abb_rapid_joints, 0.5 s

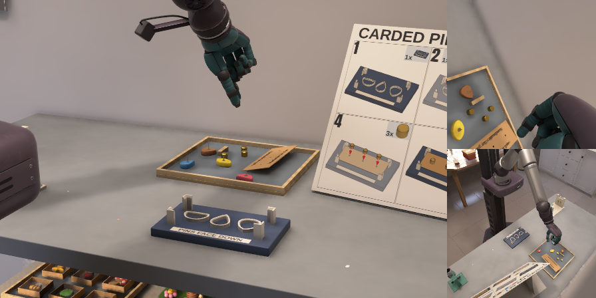R joints 7 44 -5 90 58 6 -92, 676 -112 144, 12 -34 -93, 95 33 0, 19, tips 15 23 124, 15 71 126, 6 43 74, -10 40 66, -21 39 60. Torso joints 782. Base. Camera -420 -531 426, 88 36 -31, 37 -93 0
MoveAbsJ [7.1,44.5,-5.1,90.1,58.4,6.2,-91.7], vmax, fine, tool0;
g_MoveTo 19.4;
Set_thumb [15.5,22.8,124.2];
Set_index [15.5,70.9,125.7];
Set_middle [6.3,43.4,74.1];
Set_ring [-9.7,40.3,66.2];
Set_little [-21.3,39.4,59.7];
Set_torso [782.5];
Set_base [0.0,0.0,0.0];

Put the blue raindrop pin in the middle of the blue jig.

MoveAbsJ [25.4,53.0,26.2,94.5,48.2,-5.1,-107.1], vmax, fine, tool0;
g_MoveTo 17.0;
Set_thumb [15.1,24.6,124.0];
Set_index [14.9,69.3,125.5];
Set_middle [6.3,43.9,74.3];
Set_ring [-9.8,40.4,65.5];
Set_little [-21.3,38.4,59.7];
